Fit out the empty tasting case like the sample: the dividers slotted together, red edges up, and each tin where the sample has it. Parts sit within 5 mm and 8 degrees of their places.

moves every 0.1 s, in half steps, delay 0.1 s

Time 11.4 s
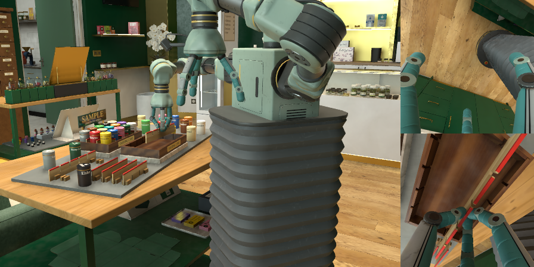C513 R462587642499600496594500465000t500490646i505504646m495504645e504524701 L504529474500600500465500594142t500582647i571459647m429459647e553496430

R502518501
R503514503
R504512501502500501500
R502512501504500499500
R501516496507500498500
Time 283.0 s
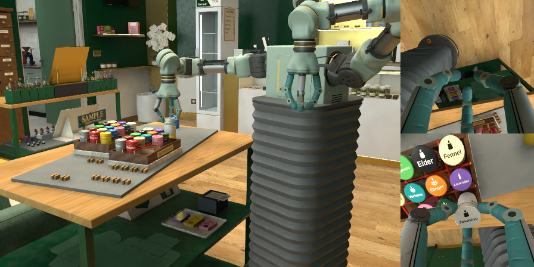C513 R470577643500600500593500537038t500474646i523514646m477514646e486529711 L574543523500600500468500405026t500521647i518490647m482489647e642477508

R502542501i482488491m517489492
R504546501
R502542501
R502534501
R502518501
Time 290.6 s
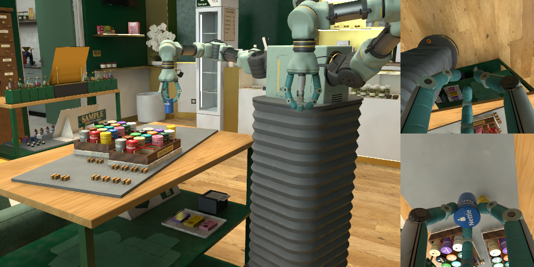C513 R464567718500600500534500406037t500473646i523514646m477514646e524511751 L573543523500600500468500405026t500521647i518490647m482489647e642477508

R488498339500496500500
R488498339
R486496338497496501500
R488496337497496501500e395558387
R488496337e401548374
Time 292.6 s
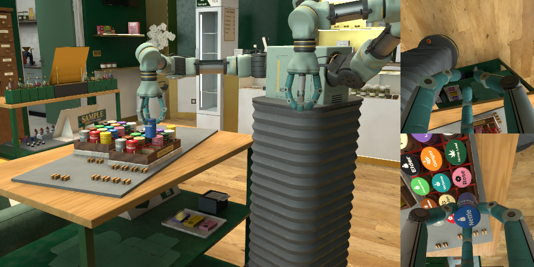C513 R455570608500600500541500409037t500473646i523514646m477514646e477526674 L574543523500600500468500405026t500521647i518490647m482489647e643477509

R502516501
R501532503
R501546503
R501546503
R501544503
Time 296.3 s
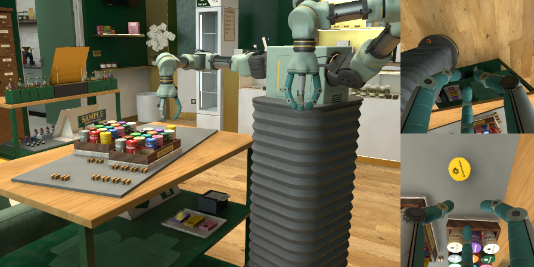C513 R465581680500600500564500423051t500466647i529517647m471517647e508522740 L574543524500600500468500405026t500521647i518490647m482489647e642477509

R512536567
R508522536502496501500
hold
hold
R504498499
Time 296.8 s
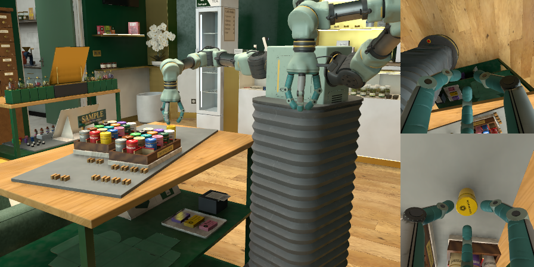C513 R468589697500600500569500428051t500466647i529517647m471517647e517518747 L574543523500600500468500405026t500521647i518490647m482489647e642477509

hold
R504500499
R502514501
R500532500498498499500
R500542500
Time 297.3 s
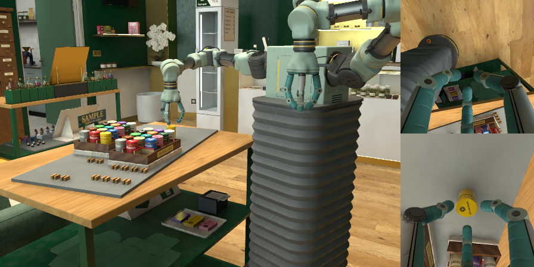C513 R468589698500600500569500428051t500466647i529517647m471517647e517518747 L574543524500600500468500405026t500521647i518490647m482489647e642477509

R501538498
R503524499
hold
hold
hold
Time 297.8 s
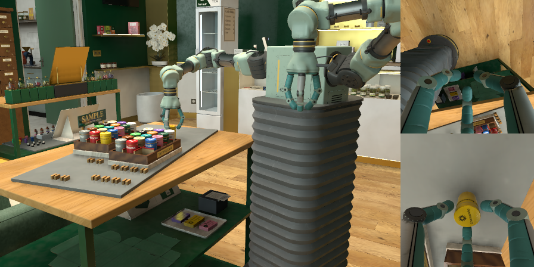C513 R468597697500600500570499429051t500466647i529517647m471517647e516519746 L573543523500600500468500405026t500521647i518490647m482489647e642477509

Rt500504500i496498500m504498500
Rt500505500i496497500
Rt500505500i496497500m504498500
Rt500505500i496497500m504498500
Rt500505500i495497500m504498500
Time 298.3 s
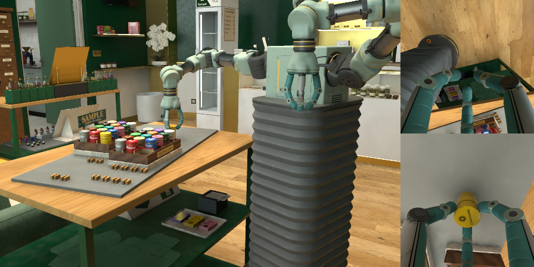C513 R468597697500600500570499429041t500472647i525514647m475515647e516519746 L574543523500600500468500405026t500521647i518490647m482489647e642477509

Rt500501499i498499499m501499499
Rt500507497i491495496m508495496
Rt500513495i484491493m516491493
R503494499t500516493i481489490m519489491
R502480494t500515494i481489491
R499462483500502500500
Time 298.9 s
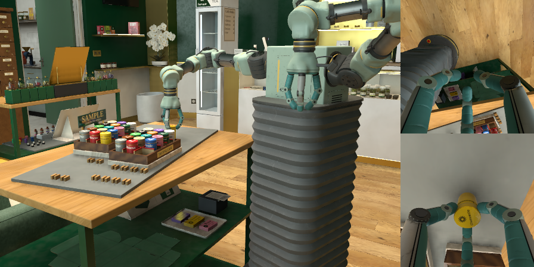C513 R468597697500600500570499429038t500474646i523514646m476514646e516519746 L574543523500600500468500405026t500521647i518490647m482489647e642477509

R495430456500504500500
R489402427500506500500
R484386398500510500500
R478386382500512500500
R477402367500514500500e398532405
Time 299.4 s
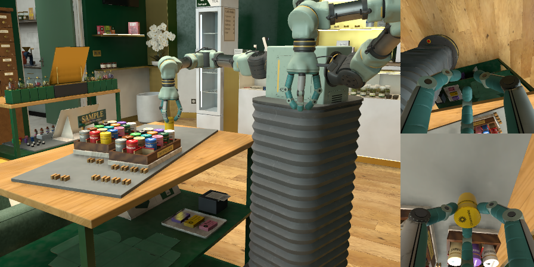C513 R466583687500600499568499426037t500474646i523514646m476514646e511520742 L574543524500600500468500405026t500521647i518490647m482489647e642477509

R476418356500514500500e394524389
R477446348500516500500
R476470344500516500500
R475488341500516500500
R475494341500516500500
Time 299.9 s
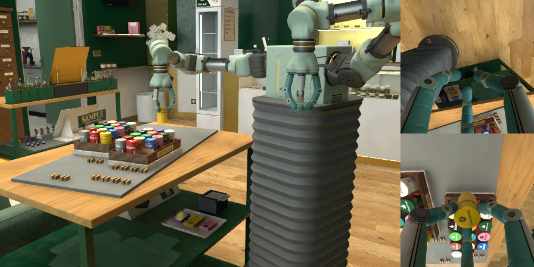C513 R461568661500600499561499420037t500474646i523514646m476514646e490525719 L573543523500600500468500405026t500521647i518490647m482489647e642477508

R473496340499516502500
R474496343499516502500e450492346
R474498343499516502500
R473496345499516502500
R475498352499514502500e484482346
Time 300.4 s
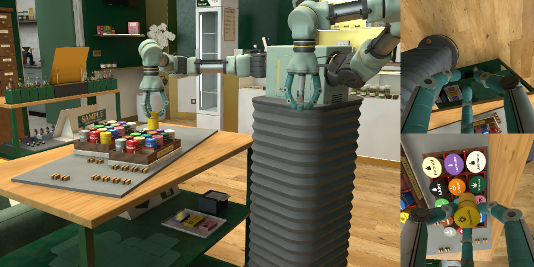C513 R455567624501600500550500413037t500474646i523514646m476514646e478526688 L574543523500600500468500405026t500521647i518490647m482489647e643477509

R477502367499512502500i482488491e494484358
R484512398499510502500e501492389
R490518432
R496516465
hold
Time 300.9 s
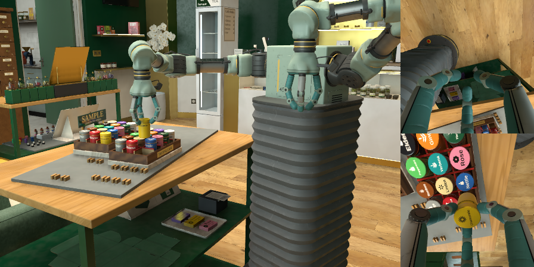C513 R450569598500600500542500409037t500474646i523514646m476514646e477523662 L574543523500600500468500405026t500521647i518490647m482489647e643477509

hold
hold
hold
hold
R501498503500502500500
R501508503
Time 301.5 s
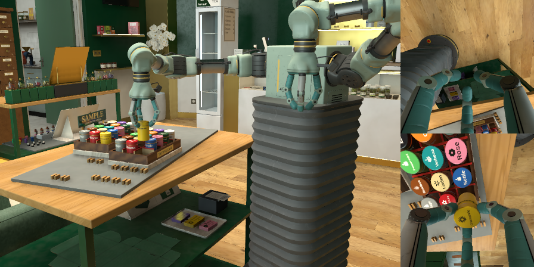C513 R450570596500600500542500409037t500474646i523514646m476514646e477524660 L574543523500600500468500405026t500521647i518490647m482489647e643477509

R503524503
R503540503
R503546503
R501546503
R501542503
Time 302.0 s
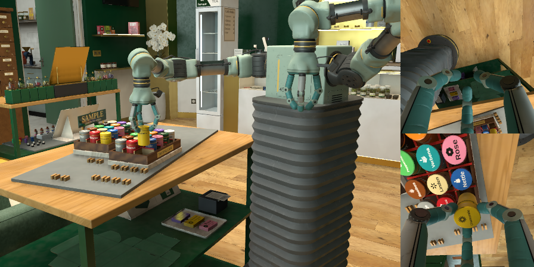C513 R450576596500600500541500409037t500474646i523514646m476514646e477528661 L574543523500600500468500405026t500521647i518490647m482489647e643477508

R501542503
R504546501
R504544501
R504540501
R502526501
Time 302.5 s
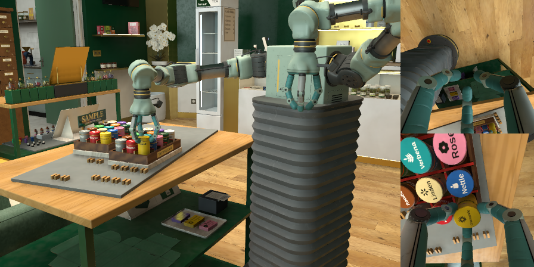C513 R450586596500600500541500409037t500474646i523514646m476514646e478534661 L574543523500600500468500405026t500521647i518490647m482489647e643477509

R501514503
hold
hold
hold
hold
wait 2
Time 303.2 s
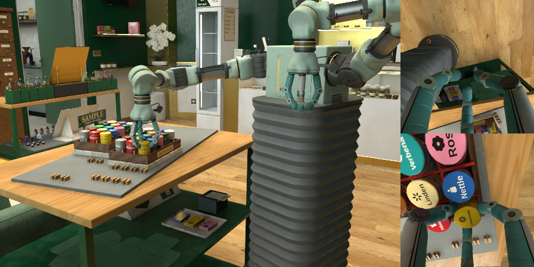C513 R450590596500600500541500409037t500474646i523514646m476514646e478537661 L574543523500600500468500405026t500521647i518490647m482489647e643477509

R501496503
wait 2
Rt500507497i491494496m510495496
R501494503t500501500i499500500m501500500
Rt500499500i501501500m499501500
R501490503t500498500i502501500m498501500
R504480501t500496500i503501500m497501500
R506462502t500495500i504502500m496502500
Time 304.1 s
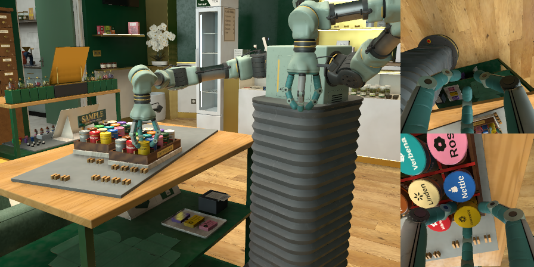C513 R450589596500600500541500409042t500472646i525515647m475515646e478536661 L574543523500600500468500405026t500521647i518490647m482489647e643477509

R509430511
R512400527
R522378557t500499500
R533376588
R545388617
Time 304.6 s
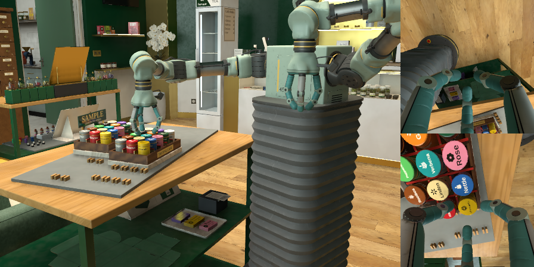C513 R451577598500600500541500409051t500467646i529517647m471517646e477527665 L574543523500600500468500405026t500521647i518490647m482489647e643477509

R552408634
R557440646
R559468653
R560488655
R560494657
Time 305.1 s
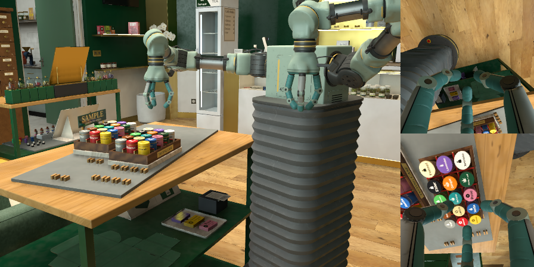C513 R461558627499600499541500409051t500466646i529517647m471517646e479519692 L574543523500600500468500405026t500521647i518490647m482489647e643477508

R560498655
R560498655
R559498646
R555498633
R542498601
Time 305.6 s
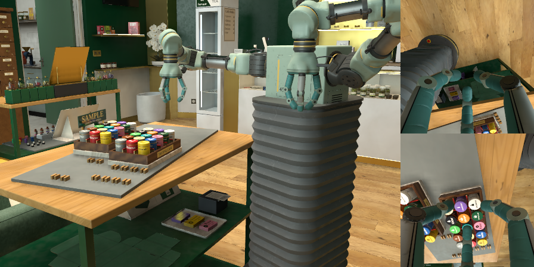C513 R473557659499600499541500409051t500466646i529517647m471517646e493520724 L574543523500600500468500405026t500521647i518490647m482489647e642477508

R529498568
R516498535
hold
hold
hold
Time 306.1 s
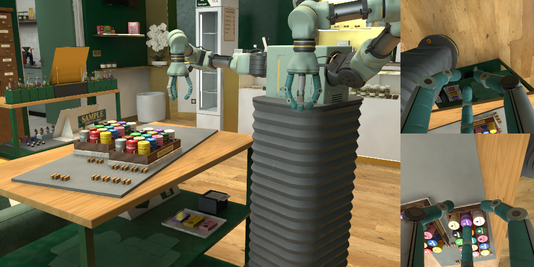C513 R478557674500600500541500409051t500466646i529517647m471517646e504520736 L574543523500600500468500405026t500521647i518490647m482489647e642477508

hold
hold
hold
hold
hold
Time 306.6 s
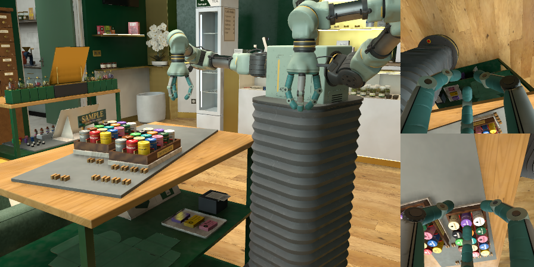C513 R478557674500600500541500409051t500466646i529517647m471517646e504520736 L574543523500600500468500405026t500521647i518490647m482489647e642477508

hold
hold
hold
hold
hold
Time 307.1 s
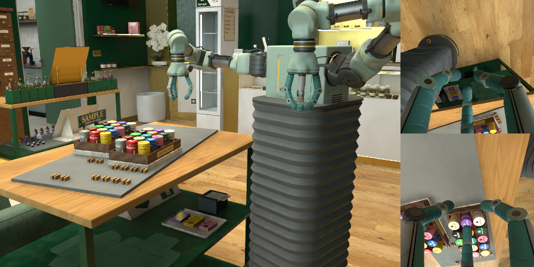C513 R478557674500600500541500409051t500466646i529517647m471517646e504520736 L574543523500600500468500405026t500521647i518490647m482489647e642477508

hold
hold
hold
hold
hold
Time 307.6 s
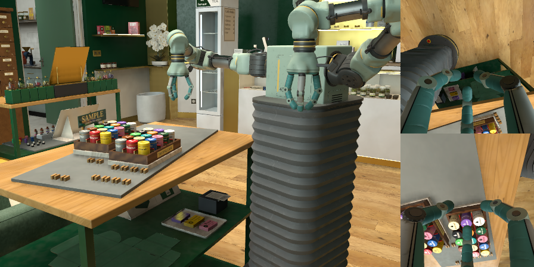C513 R478557674500600500541500409051t500466646i529517647m471517646e504520736 L574543523500600500468500405026t500521647i518490647m482489647e642477508

done
